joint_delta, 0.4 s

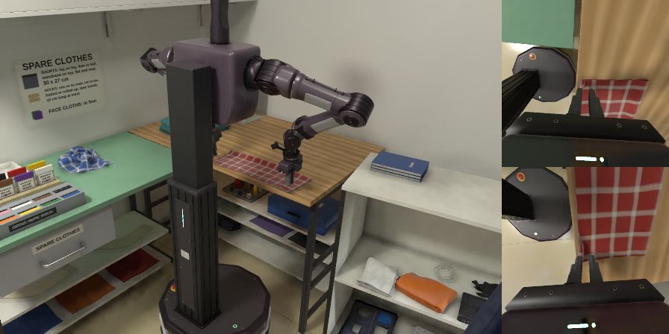R joints 48 73 -102 132 -41 -44 37, 242 -214 845, 14 7 -99, 99 1 14, 12. L joints 60 74 -114 132 -38 -42 37, 244 225 845, 14 -7 -99, 99 0 14, 12. Torso joints 821. Base. Camera -1088 -1038 1661, 71 55 -43, 62 -78 2

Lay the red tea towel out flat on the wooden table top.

R542407544437313563649500 L536419544443335572633500 B500500500
